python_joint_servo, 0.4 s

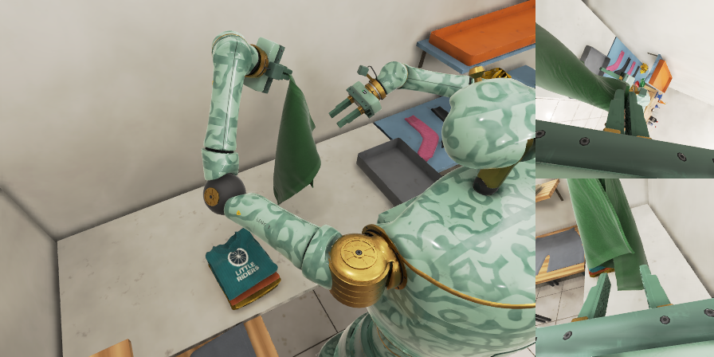R joints 82 40 -78 88 -67 57 -69, 521 -41 1224, 7 88 -46, 100 -8 0, 41. L joints 87 31 -34 85 130 -111 -69, 529 128 1430, 30 -73 -61, 22 -57 79, 4. Torso joints 459. Base. Camera -164 470 1914, 62 -24 -75, -42 -90 -6
right.servo_j([1.437, 0.690, -1.362, 1.545, -1.175, 1.000, -1.211])
right.gripper.move(0.041)
left.servo_j([1.518, 0.544, -0.598, 1.480, 2.275, -1.944, -1.200])
left.gripper.move(0.004)
torso.move(0.459)
base.move(0.000, 0.000, 0.000)

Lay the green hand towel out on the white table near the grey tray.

right.servo_j([1.422, 0.679, -1.350, 1.536, -1.161, 1.009, -1.247])
left.servo_j([1.532, 0.522, -0.595, 1.390, 2.383, -2.012, -1.297])
left.gripper.move(0.006)
